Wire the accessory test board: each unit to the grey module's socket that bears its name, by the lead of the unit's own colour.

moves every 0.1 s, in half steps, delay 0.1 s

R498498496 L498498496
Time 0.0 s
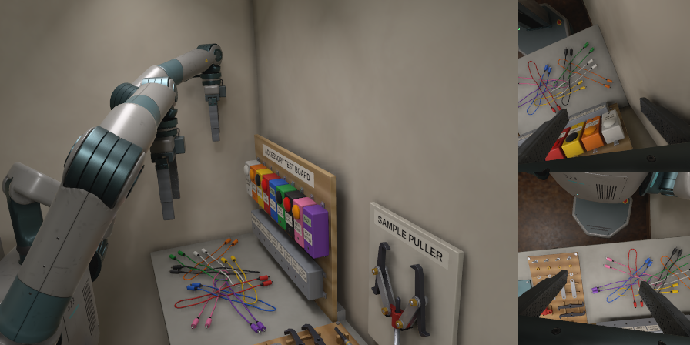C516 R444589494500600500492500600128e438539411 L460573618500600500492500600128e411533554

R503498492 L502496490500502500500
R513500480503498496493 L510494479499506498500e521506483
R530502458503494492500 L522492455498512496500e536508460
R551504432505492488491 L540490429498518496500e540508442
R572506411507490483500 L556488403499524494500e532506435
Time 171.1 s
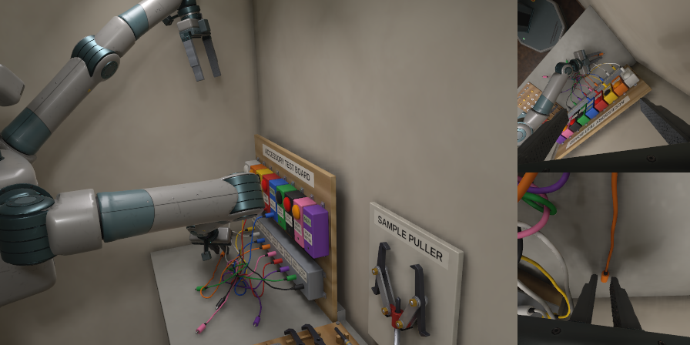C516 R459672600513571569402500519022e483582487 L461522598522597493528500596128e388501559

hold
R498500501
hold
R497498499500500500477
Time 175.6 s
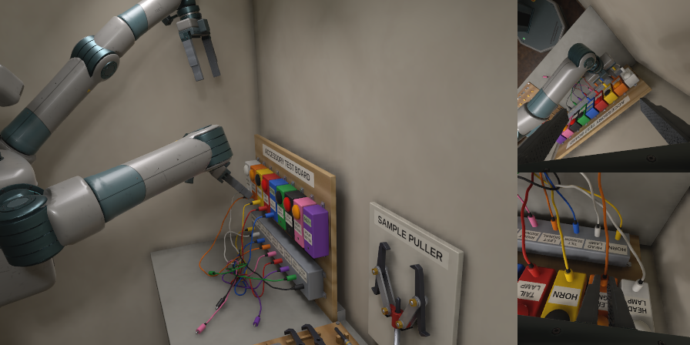C516 R486623605565573521468500595012e465557510 L461522598522597494528500596128e388501559

R517498503
R506498499
R498498496
R496496496
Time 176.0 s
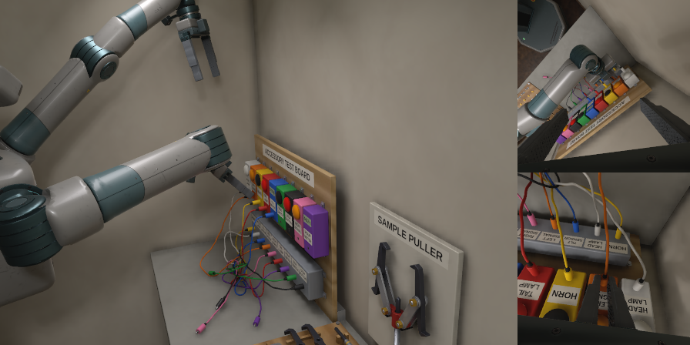C516 R487623605565573521468500595012e465557510 L461522598522597493528500596128e388502559

hold
R496496496
hold
hold
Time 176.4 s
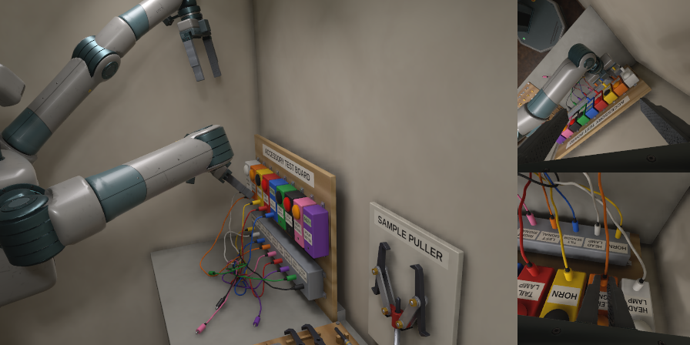C516 R487623605566572522468500595012e466557510 L461522599522597493528500596128e388501559

hold
R496496496500500500510
R496496496500500500507
hold
R499498498
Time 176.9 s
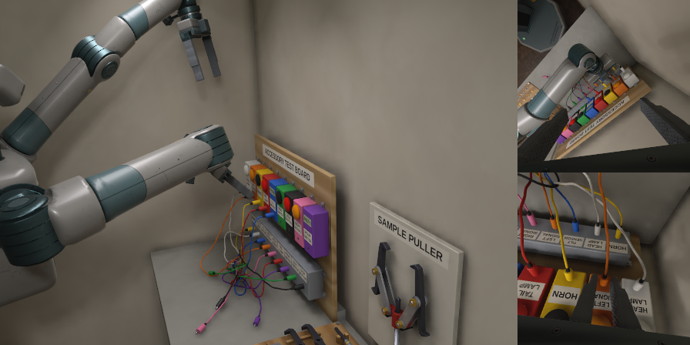C516 R486623605566572522468500595019e466557510 L461522598522597493528500596128e388501559

R496494497
R487486497
R476474492501498502500
R462464486
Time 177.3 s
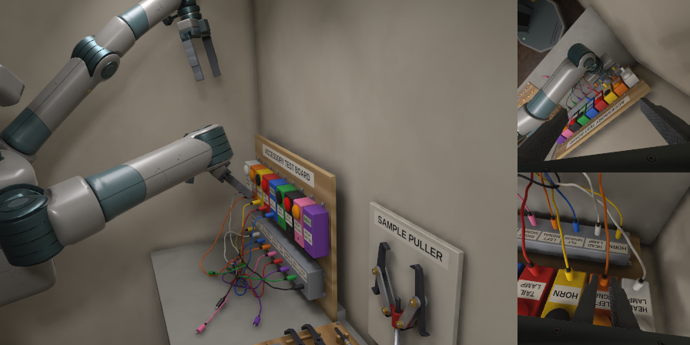C516 R486622605566572522468500595019e465556510 L461522598522597493528500596128e388501559

R452462475499488503503
R439468463497474504500
R436486452496458506500
R432510440496444509500
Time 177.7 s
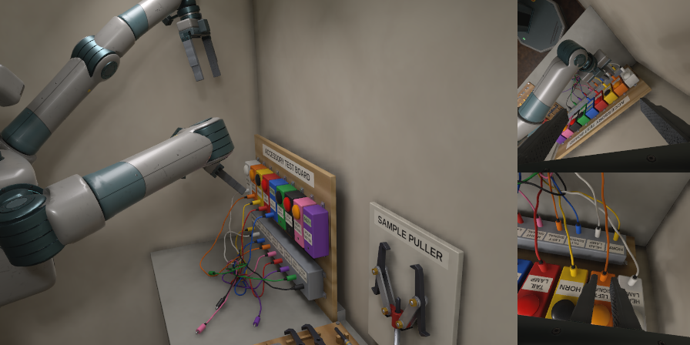C516 R479617602563573526462500593022e467551507 L461522599522597493528500596128e388501559

R435530432496434509503
R437546427495430507500
R441558427495428507500
R444566427492426506500
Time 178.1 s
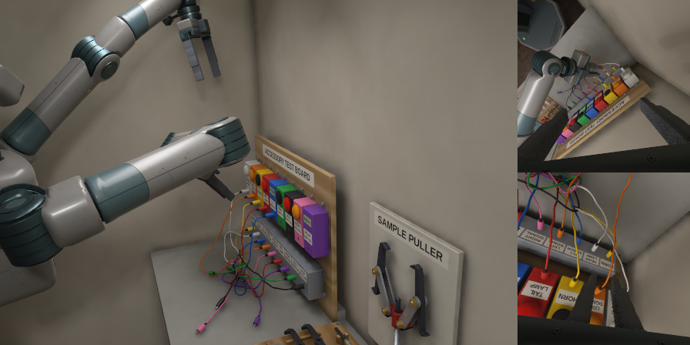C516 R467621590546576546429500571025e481552487 L461522598522597493528500596128e388501559

R448572432492426506503
R450576436491426504500
R455580437493426504500
R459584440493428504500
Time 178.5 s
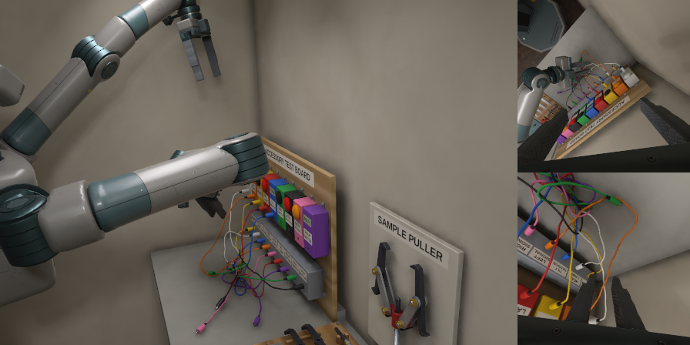C516 R459633579521580557406500535028e490559470 L461522598522597493528500596128e388501559

R468588445492430502500
R476590452494434501500
R485596461493436499500
R489600470493438499500
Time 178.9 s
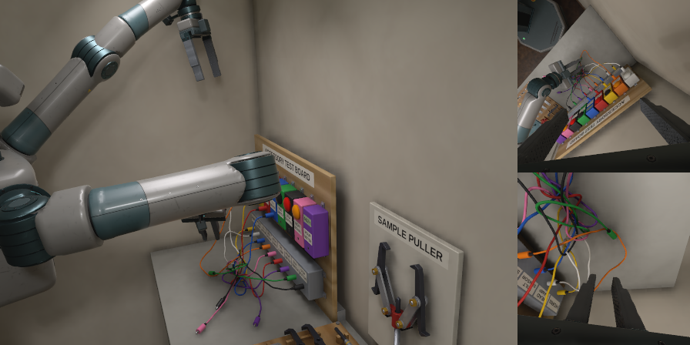C516 R454646571500582558400500500028e493564462 L461522598522597494528500596128e388501559

R492590479495448498500e500512509
R494570492497464499500 Le503506510
R496544497
R496522500500492500500
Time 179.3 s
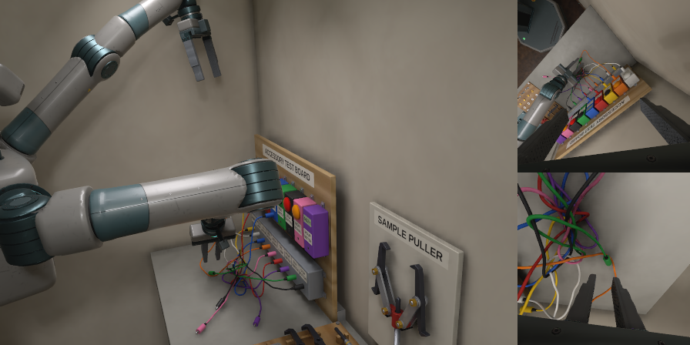C516 R453663567482583552405500468028e493567462 L461522598522597493528500596128e388501558

hold
hold
hold
hold
hold
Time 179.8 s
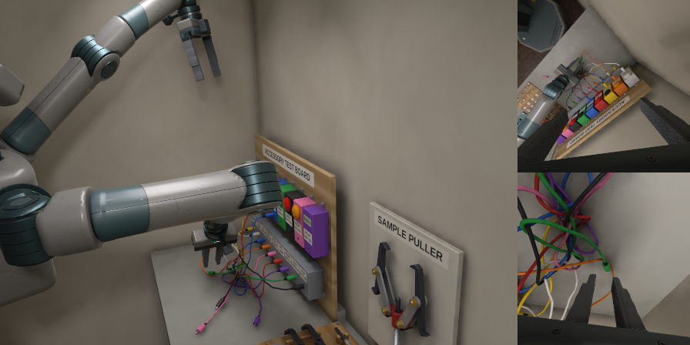C516 R453664567481583552406500466028e493568462 L461522598522597494528500596128e388501558

hold
hold
R496498500
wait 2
R496508500
R496518500
R496528500502500499500
R497532499
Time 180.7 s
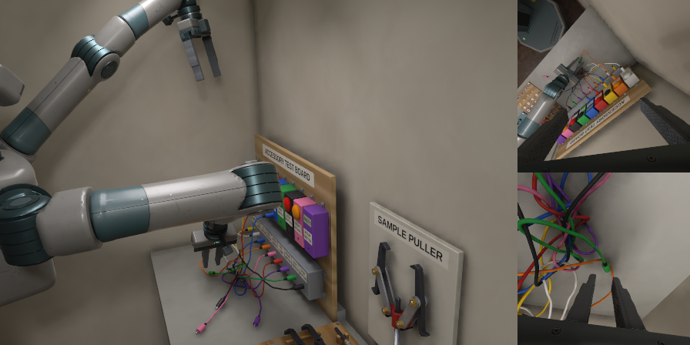C516 R452666567481583552406500466028e493570463 L461522598522597494528500596128e388501559

R496532497
R496526497
R496518497
hold
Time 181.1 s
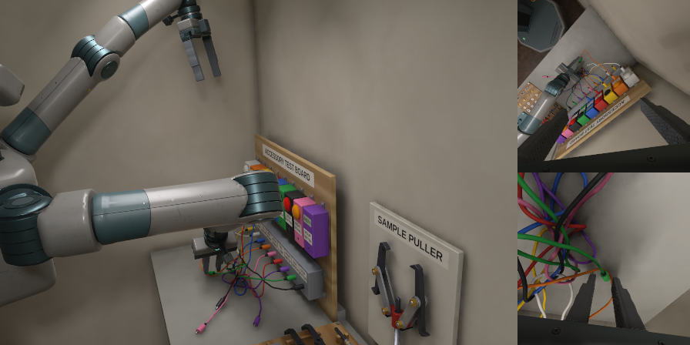C516 R452671567481583553406500466028e493574463 L461522598522597494528500596128e388501559

hold
hold
R497498499500498500471
hold
